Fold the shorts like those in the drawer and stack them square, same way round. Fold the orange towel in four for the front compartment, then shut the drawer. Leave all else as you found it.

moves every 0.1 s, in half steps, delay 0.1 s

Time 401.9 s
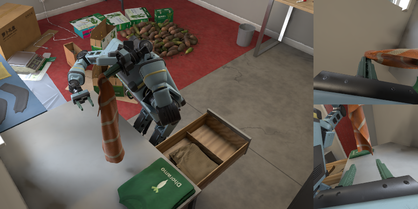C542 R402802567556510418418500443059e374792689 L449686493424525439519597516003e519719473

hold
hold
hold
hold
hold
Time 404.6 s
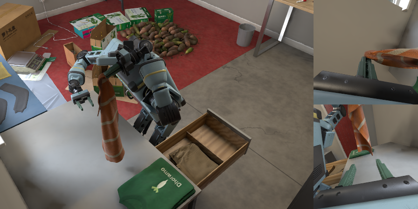C542 R402802567556510418418500443059e374792689 L449686493424525439519597516003e519719473

hold
hold
hold
hold
hold
hold
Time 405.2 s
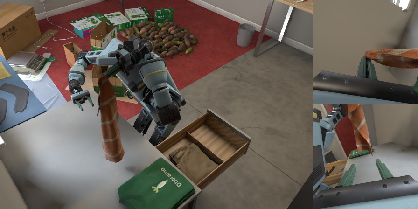C542 R402802567556510418418500443059e374792689 L449686493424525439519597516003e519719473

hold
hold
hold
hold
hold
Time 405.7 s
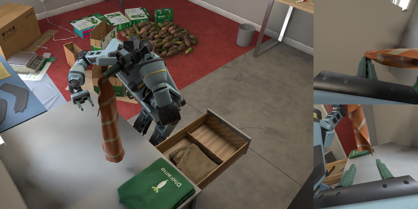C542 R402802567556510418418500443059e374792689 L449686493424525439519597516003e519719473

hold
hold
hold
hold
hold
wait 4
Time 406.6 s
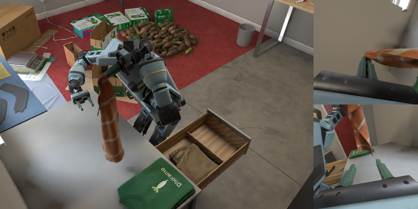C542 R402802567556510418418500443059e374792689 L449686493424525439519597516003e519719473

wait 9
R500500498500500500510 L496500499500498502500
R499500496500502500500 L492500499500496502500
R499500494500504500500 L490500498500496500500
R499500494 L488498498500494500500
R499502494502504500500 L488498498500494502500
R497502493502504500500 L486498498498494502500
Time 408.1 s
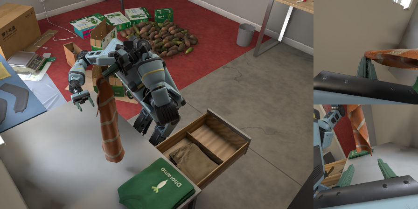C542 R401802566555510417417500445069e374792688 L447686493426525437518597517003e517718474

R497500491500504500500 L486498496498494500500
R497500491500506500500 L484500497500492500500
R497502491502506500500 L482500497500492502500
R497502491502506500500 L480498497500492502500
R498502489500506500500 L481498495500490500500
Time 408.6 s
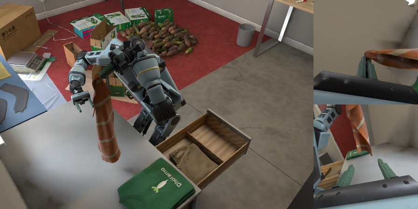C542 R401802563551511415414501449069e373792687 L443686492431524432517597517003e513716475

R498500488500506500500 L478500497500490500500
R496502487502506500500 L478500497500490502500
R496502487502506500500 L476498496500488502500
R498500488500508500500 L475498494500488500500
R498502488500508500500 L472498496498488500500
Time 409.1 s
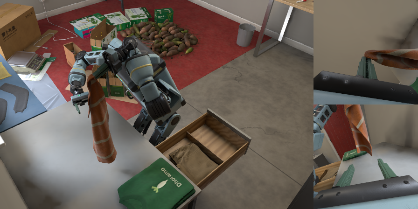C542 R400803560546512412411501454069e372792685 L437686491437524426515597519003e507713477

R496502485502508502500 L472498496498486500500
R495502483502508502500 L472498496500486502500
R497502483502510500500 L470498495500486502500
R497502483502510500500 L469500493500486500500
R495502483502510500500 L466500495500484500500
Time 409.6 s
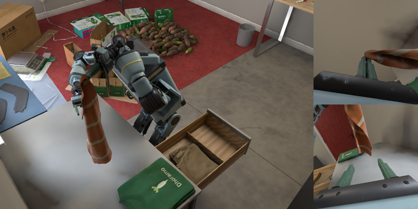C542 R399803556539513409408501461069e370789682 L430685490447524419513597521003e500708482

R495502483502510500500 L466498495500484502500
R495502481500510500500 L464498494500484502500
R495502481500510500500 L465498492500484500500
R495502483502510500500 L466498495500486500500
R497502483502510500500 L468498495500486502500
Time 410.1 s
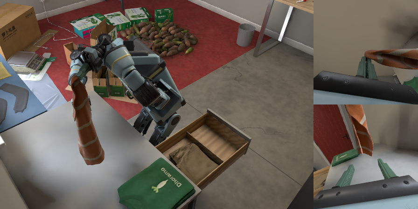C542 R398804551530514406405501469069e366784677 L420685488460525412510597523003e493703489

R497502483502510500500 L470500495500486502500
R496502485502510502500 L470500495498486500500
R496502485502508502500 L470500495498486500500
R496502485502508500500 L472500496500488500500
R496502487502508500500 L474500496500488500500
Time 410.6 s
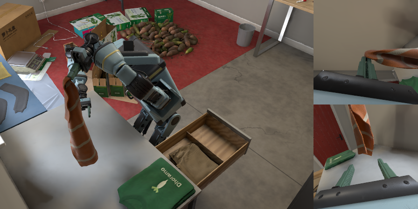C542 R397804547522515404402500478069e361774670 L412685486472524407507597523003e486699496

R496502487502508500500 L475498494500490502500
R496502487500506500500 L476498496500490502500
R496502489500506500500 L478500497500490500500
R497502491502506500500 L478500497500490500500
R498500489502506500500 L480500497500492500500
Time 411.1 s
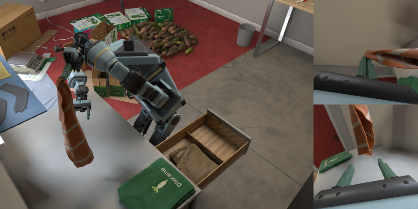C542 R396805543516516403401501484069e360771665 L406685485482524405504597524003e478698502

R498502489502506500500 L482500497500492502500
R497502491500506500500 L484500497500492502500
R499500492500504500500 L484498497500492500500
R499500494500504500500 L486498498500494500500
R499500494 L488500498500494500500
